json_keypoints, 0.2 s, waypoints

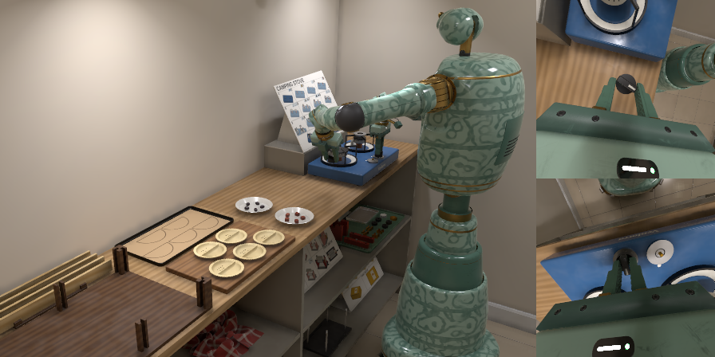R 385 -71 948, 0 0 -100, -12 99 0, 15. L 410 258 999, 6 -47 -88, -99 -12 0, 34. Base. Camera -690 1955 1706, 60 -71 -37, -77 -64 0
{"right": {"points": [384.4, -71.5, 1067.6, 386.8, -88.8, 947.5, 382.6, -53.8, 947.6]}, "left": {"points": [402.9, 314.3, 1105.1, 383.2, 255.1, 999.1, 436.7, 261.5, 999.3]}, "base": [0.0, 0.0, 0.000]}

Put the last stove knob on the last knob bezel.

{"right": {"points": [384.4, -71.2, 1069.4, 386.9, -92.3, 949.4, 382.2, -50.0, 949.4]}, "left": {"points": [403.8, 312.8, 1105.3, 389.4, 254.1, 999.4, 432.5, 259.3, 999.5]}, "base": [0.1, -0.6, 0.000]}
